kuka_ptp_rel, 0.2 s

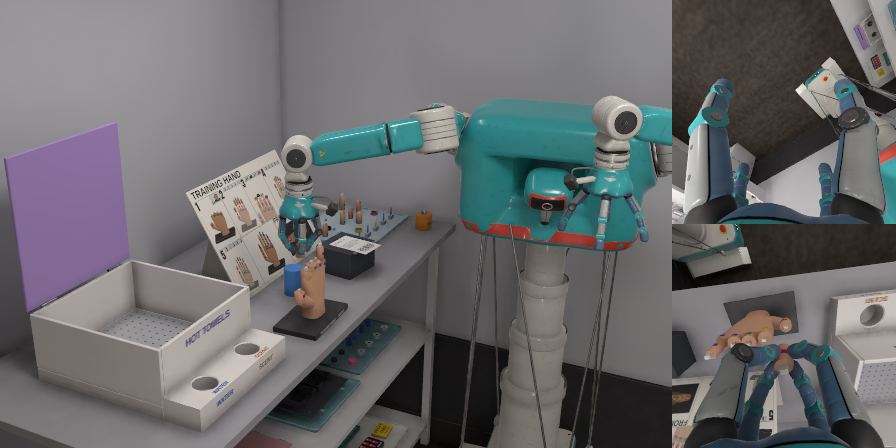R joints 110 7 122 93 76 79 164, 450 -481 207, -1 0 -100, 54 -84 0, 14, tips 0 -14 122, 14 0 123, 0 13 122, -13 0 122. L joints 102 46 -70 82 -73 101 -30, 489 147 350, 0 0 -100, 0 -100 0, 126, tips 0 73 123, 73 0 123, 0 -73 123, -73 0 123. Torso joints 458. Base. Camera 2021 205 921, -87 -33 -36, -36 93 0

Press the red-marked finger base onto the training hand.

R: PTP_REL {A1 -3.16, A2 -0.53, A3 1.67, A4 -0.32, A5 3.09, A6 -2.17, A7 -0.17}
R: GRIP(0.0)
R: SET_middle({middle_x 1.0, middle_y 1.2, middle_z 1.2})
R: SET_ring({ring_x 0.0, ring_y 0.0, ring_z 1.0})
L: PTP_REL {A1 0.01, A2 0.10, A3 0.03, A4 0.16, A5 0.03, A6 -0.01, A7 0.08}
